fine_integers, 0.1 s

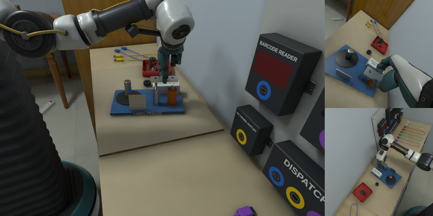R 582 -308 131, 0 0 -100, 38 92 0, 23, tips 16 28 124, 24 66 125, 6 66 125, -10 42 56, -22 42 51. Base. Camera 311 -850 443, 36 73 -59, 90 -43 1
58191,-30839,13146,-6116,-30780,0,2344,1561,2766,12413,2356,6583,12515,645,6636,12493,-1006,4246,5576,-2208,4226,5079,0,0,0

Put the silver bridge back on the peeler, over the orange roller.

58316,-30717,12938,-6179,-30761,-7,853,1696,4069,12093,2265,5868,12335,610,6079,12309,-1018,4267,5562,-2156,4184,5104,-1,-15,1
